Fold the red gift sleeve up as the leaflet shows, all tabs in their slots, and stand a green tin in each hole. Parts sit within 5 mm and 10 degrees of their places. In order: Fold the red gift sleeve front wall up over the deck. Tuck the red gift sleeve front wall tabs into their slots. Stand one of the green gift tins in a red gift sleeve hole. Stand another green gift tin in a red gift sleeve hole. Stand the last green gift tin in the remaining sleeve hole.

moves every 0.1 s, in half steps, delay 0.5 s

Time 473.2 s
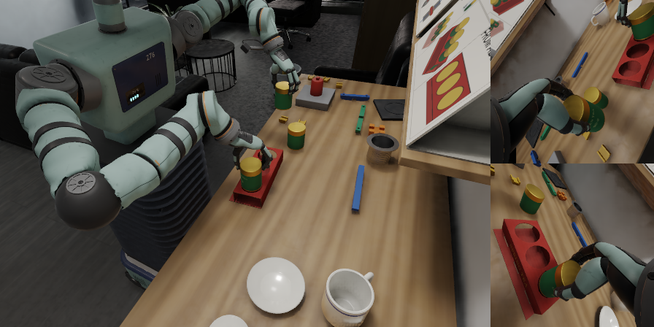C541 R497625389499600500600501505048t513507605i518567605m503569605e434582324 L524608460500600500429500571049t513491605i518430606m503429605e493554549

hold
R496498500
hold
Rt500516498i499490498m501493499
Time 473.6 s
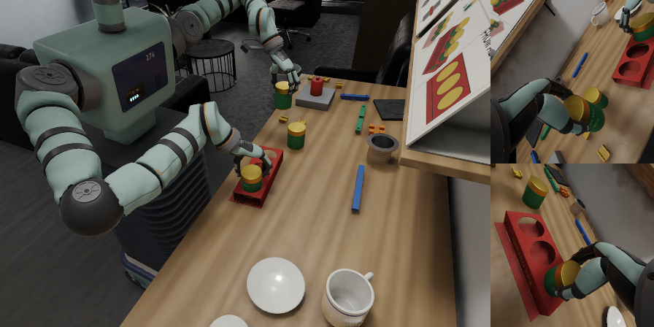C541 R497632389500600499600501505048t513507604i518567605m503569605e433587325 L524608460500600500429500571049t513491605i518430606m503429605e493554549

Rt500506500i500497500m500498500
Rt500499500i500501500m500501500
Rt500499500i500502500
Rt500499500i500502500m500502500
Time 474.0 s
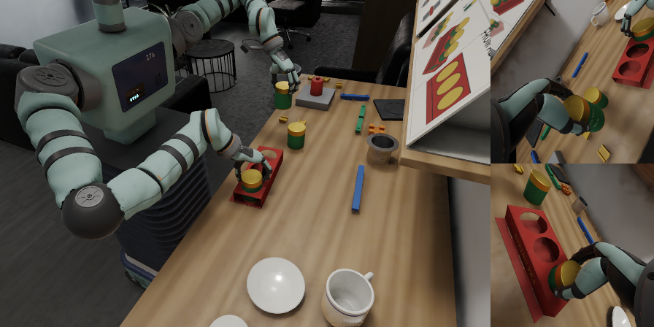C541 R497635389500600499600500505048t513507604i518567605m503569605e432589325 L524608460500600500429500571049t513491605i518430606m503429605e493554549

Rt500498500i500502500m500502500
Rt500495500i500507500m500507500
Rt500494500i500509500m500507500
Rt500497500i500507500
Rt501500500
R498492500t500499500i500504500m500504500 L494498496
R498464500t500498500i500504500 L485498471
R496434496 L473498441500502500500
